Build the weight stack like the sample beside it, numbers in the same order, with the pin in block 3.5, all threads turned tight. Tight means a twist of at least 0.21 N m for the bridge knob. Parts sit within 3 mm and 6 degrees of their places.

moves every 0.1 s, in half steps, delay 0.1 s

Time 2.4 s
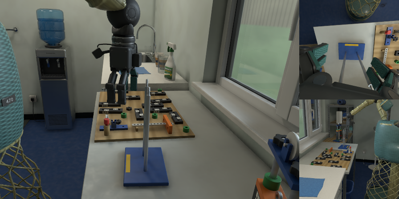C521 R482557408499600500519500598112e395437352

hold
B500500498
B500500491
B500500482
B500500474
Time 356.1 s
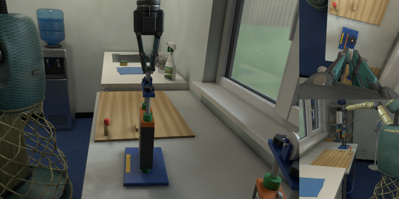C521 R500533415503600500600497508011e379460429

R500510502e498506491
R500520502
R500526500
R500522500
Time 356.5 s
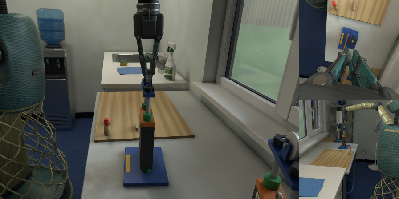C521 R500537415503600500600497508011e379462428

R500512500
hold
hold
R500500502500500500518
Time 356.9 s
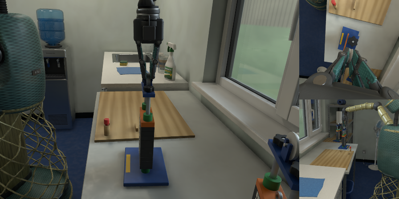C521 R500539414503600500600497508011e379462428

hold
hold
hold
hold
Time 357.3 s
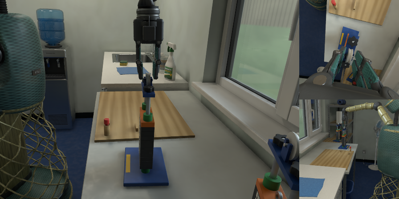C521 R499539415503600500600497508029e379462428

hold
R500486502
R500464502
R497450505
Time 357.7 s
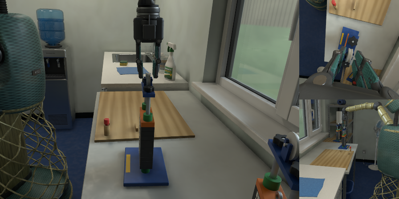C521 R500536415503600500600497508029e379461428

R493448511498498500500
R485464521494496501514
R473488537491494502500e474470515
R460510557489494502500e466464515
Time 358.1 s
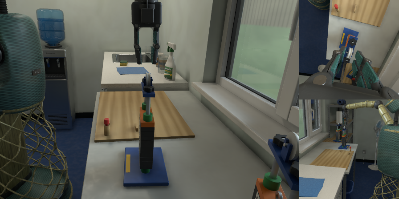C521 R496529419503600496599498510043e375456432

R449528568489494502500e461460520
R443544571493496503500e463462518
R443556567e469472511
R447566562502502500500e474482504
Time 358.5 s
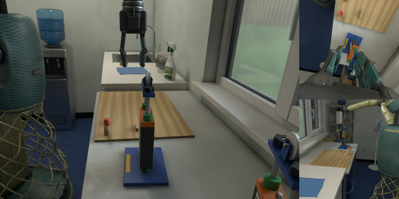C521 R484537433502600490599499513043e367448435

R450576556506504501500e480492497
R453580553508506502500e489498493
R455582551508506502500e496500493
R456584549506504499500e501502496
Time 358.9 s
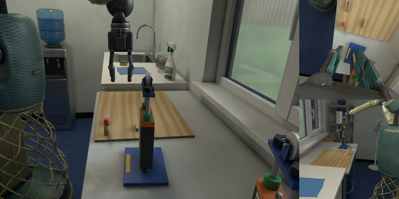C521 R474555445501600494600499509044e364446435

R458586548506502499500e507506497
R461588546506502501500e515510499
R463590543e522512503
R466588541504500501500
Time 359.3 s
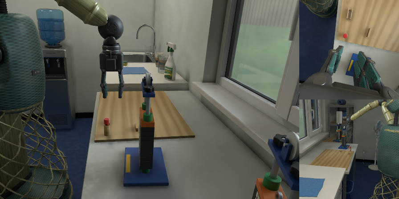C521 R465574455501600497600499508044e367448435

R466584539504500501500
R472570533
R480552524501500502500e524512503
R489530514e513510495
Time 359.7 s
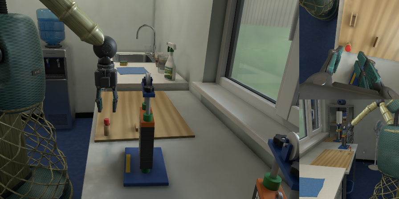C521 R459589462500600499600500508043e373450438

R495512505502500500500e505506497
hold
hold
hold
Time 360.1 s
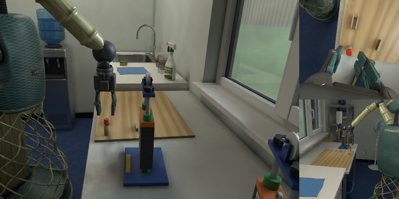C521 R458591462500600500600500508044e374451438

hold
hold
hold
hold
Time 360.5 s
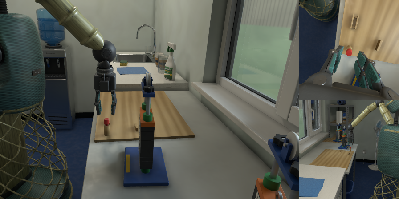C521 R458591462500600500600500508044e374451438

hold
R500500500
hold
R500510500
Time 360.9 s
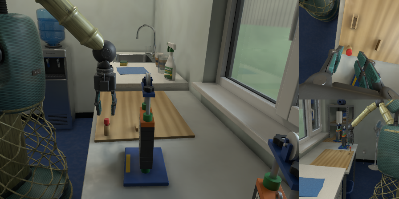C521 R458591462500600500600500508043e374451437

R501524502
R501536502
R502538500
R500534500e520514501
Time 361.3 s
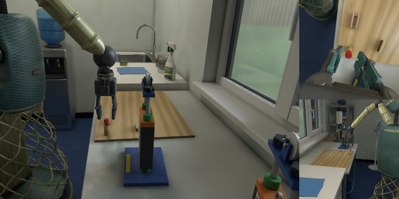C521 R459598462500600500600500508044e378453439

R498530501e517514498
R500520502
hold
hold
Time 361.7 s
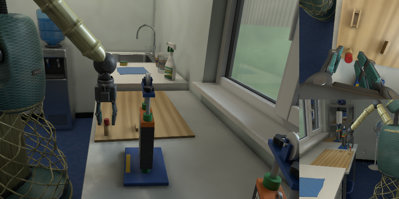C521 R459602462500600500600500508044e381455438

R500498500500500500465
hold
hold
R500500502
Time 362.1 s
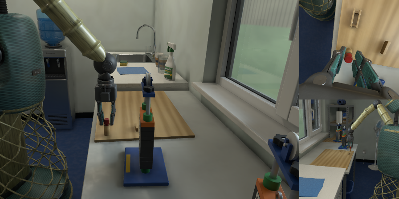C521 R459602462500600500600500508018e380455438

hold
hold
hold
hold
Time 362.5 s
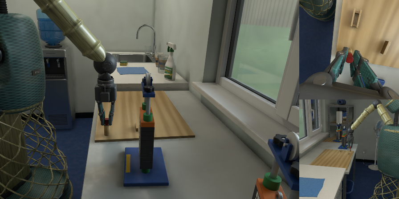C521 R459602462500600500600500508018e381455439

hold
hold
hold
hold
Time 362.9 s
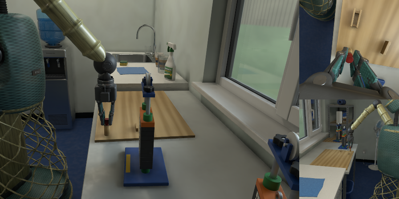C521 R459602462500600500600500508018e381455439

hold
hold
hold
R500476502
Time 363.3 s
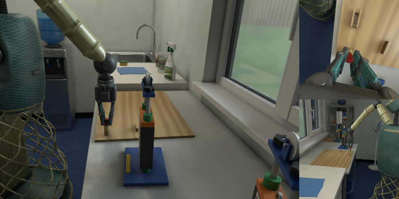C521 R459602462500600500600500508018e381455439

R500448502
R500422502500500498500e453470491
R498414500e444470485
R499428494505502495500
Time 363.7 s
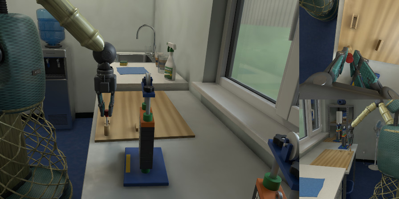C521 R458588462501600500600499508018e372449437

R503450486509502490500
R505480477512504482500
R507500471516508475500
R506512464519510472500
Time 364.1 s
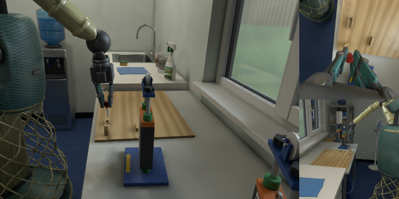C521 R459582458513599508599486504018e361449428

R507514461519510470500
R509514463520510468500
R507512463520510468500
R507512463520510468500e446546424
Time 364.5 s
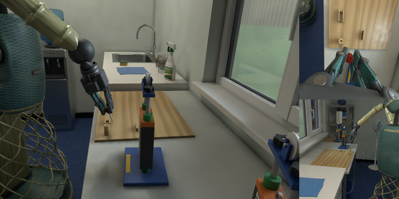C521 R461585450536591521593464493018e350456412

R507514463519512470500e449550427
R507514463517514469500e454552434
R507514463517514469500e455554438
R506512464518514467500e456558441
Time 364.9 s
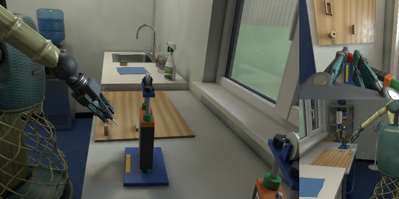C521 R463588442558576528581446478018e340468398

R507512461518514467500
R507512461517514469500e458570443
R507512461517516469500e458578443
R505514460517516469500e459582445
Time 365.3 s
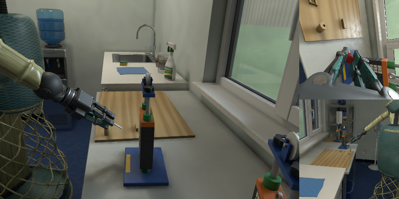C521 R465590433577557530564433462018e331483385

R505512462517516469500e461588448
R506512464515516469500e464594451
R507512463515518469500
R505512462515518469500
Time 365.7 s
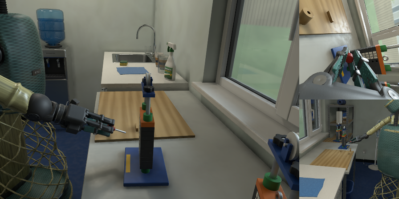C521 R466593425591534525542427446018e324502375

R505512462515518469500
R505512460515518469500
R505512462513518470500
R509510471512516474500
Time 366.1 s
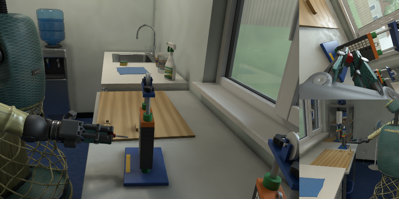C521 R467596416598511515518427434018e320520369

R515508479509512479500
R527510490505508489500
R531510497503504495500
R522506501500502498500
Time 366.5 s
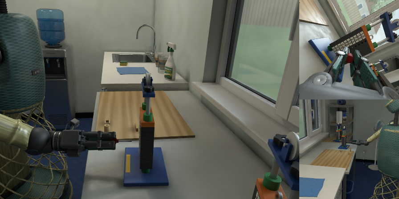C521 R472598413600500508506429429018e328523370

hold
R500498502
hold
hold
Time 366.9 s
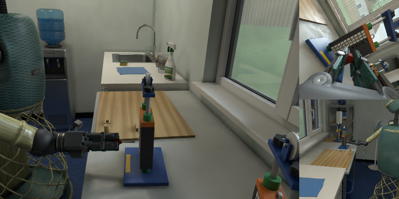C521 R473598413600500508506429430018e330523370

hold
hold
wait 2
R508496502500500498500
R516494502501502496500
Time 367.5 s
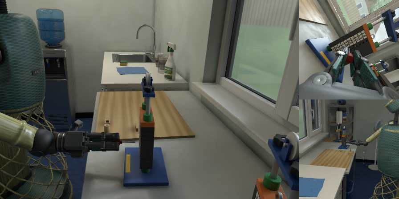C521 R474598413600500508506429430018e330523370

R518494502
R516496502
R514496501
R512498503
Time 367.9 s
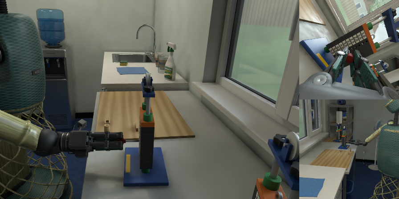C521 R477598413600498507504429429018e334523371

hold
hold
hold
hold
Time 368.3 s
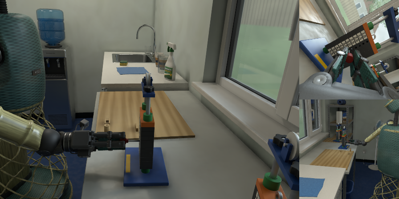C521 R478597413600498507504429429018e335522371

R502500500
R506500501
R514498503
R518498502
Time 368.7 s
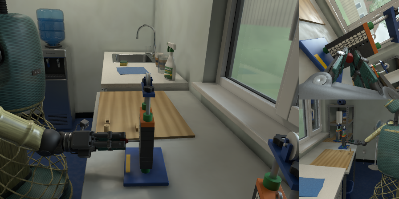C521 R479598413600498507504430429018e337522372

R520498503
R514498503
hold
hold
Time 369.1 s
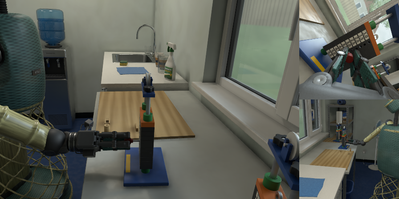C521 R483598413600498507504429429018e340522372

hold
hold
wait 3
R512498503
R524498503499500498500
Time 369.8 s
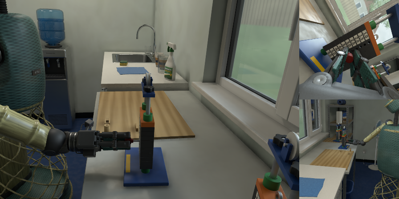C521 R483597413600498507504430429018e341521373

R528498504
R526496504
R514496503
hold
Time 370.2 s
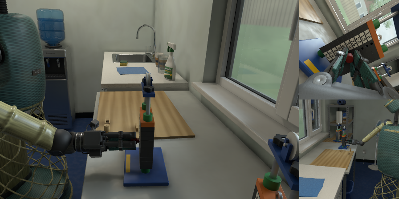C521 R488598414600498507504429430018e345521374

hold
R502498500500500500526
hold
hold
